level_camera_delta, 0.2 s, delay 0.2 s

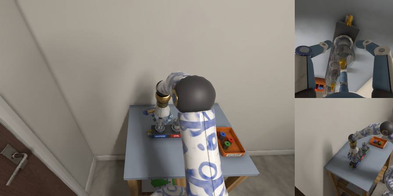R 75 647 524, -1 100 -1, 19 1 98, 62, tips 0 -39 146, 34 20 146, -34 20 147. Base. Camera 749, 0 66 76, 100 0 0

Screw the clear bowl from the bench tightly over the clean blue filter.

R500500499500396501499t500500500i500500500m500500500 B500500500
